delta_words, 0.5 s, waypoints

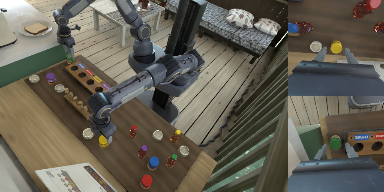R -387 706 917, 0 100 0, 75 0 -66, 62. L -86 704 355, 0 100 0, 75 0 -66, 62. Base. Camera 1577, 10 75 65, 99 -13 0

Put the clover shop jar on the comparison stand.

R right 0 L down 41 near 1 tipaway 0 B500500500
